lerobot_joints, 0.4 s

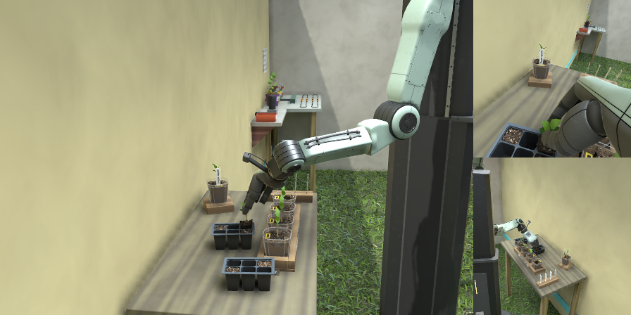R joints 39 8 78 -45 -82 130, 362 -436 118, 21 -42 -88, -90 -44 0, 0, tips 19 43 148, 22 68 150, 8 53 87, -13 49 78. Torso joints 837. Base. Camera 1457 215 633, -82 -51 -27, -52 85 -3
{"j1.pos": 38.6, "j2.pos": 8.2, "j3.pos": 77.5, "j4.pos": -45.3, "j5.pos": -82.3, "j6.pos": 130.0, "grip.pos": 0, "thumb_x.pos": 19.4, "thumb_y.pos": 43.5, "thumb_z.pos": 148.4, "index_x.pos": 21.7, "index_y.pos": 68.5, "index_z.pos": 150.1, "middle_x.pos": 8.0, "middle_y.pos": 52.7, "middle_z.pos": 87.4, "ring_x.pos": -13.3, "ring_y.pos": 48.5, "ring_z.pos": 77.9, "t1.pos": 836.6, "forward.pos": 0.0, "left.pos": 0.0, "turn_left.pos": 0.0}

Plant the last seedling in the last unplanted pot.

{"j1.pos": 38.6, "j2.pos": 8.1, "j3.pos": 78.4, "j4.pos": -45.2, "j5.pos": -82.9, "j6.pos": 129.5, "grip.pos": 0, "thumb_x.pos": 19.5, "thumb_y.pos": 45.8, "thumb_z.pos": 147.6, "index_x.pos": 21.7, "index_y.pos": 65.5, "index_z.pos": 149.1, "middle_x.pos": 8.0, "middle_y.pos": 52.6, "middle_z.pos": 85.9, "ring_x.pos": -13.3, "ring_y.pos": 48.5, "ring_z.pos": 75.6, "t1.pos": 836.7, "forward.pos": 0.0, "left.pos": 0.0, "turn_left.pos": 0.0}
